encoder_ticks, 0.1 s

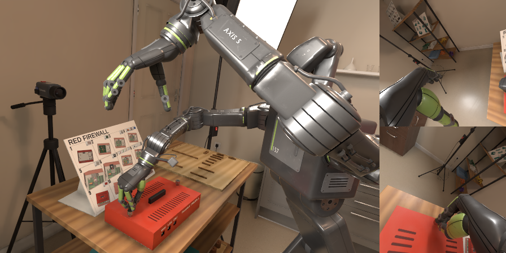R joints 79 31 -91 86 62 -51 33, 577 -69 107, -1 -1 -100, 85 52 -1, 0, tips 13 41 123, 23 47 125, 5 51 125, -10 41 60, -21 40 54. L joints 110 23 -68 72 71 -99 45, 578 121 479, 0 0 -100, -100 0 0, 96, tips 15 12 123, 21 -106 124, 4 -106 125, -13 -107 122, -28 -104 102. Torso joints 442. Base. Camera 599 616 568, -25 -93 -25, -97 23 11
2944,2398,1015,3032,2749,1469,2420,0,13,41,123,23,47,125,5,51,125,-10,41,60,-21,40,54,3305,2311,1271,2869,2851,921,2555,96,15,12,123,21,-106,124,4,-106,125,-13,-107,122,-28,-104,102,442,0,0,2048

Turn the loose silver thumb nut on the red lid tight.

2970,2401,985,2960,2988,1548,2072,0,12,43,122,25,50,125,6,49,125,-10,41,60,-21,40,54,3305,2310,1270,2867,2851,921,2554,96,15,12,123,21,-106,124,4,-106,125,-13,-107,122,-28,-104,102,441,0,0,2048
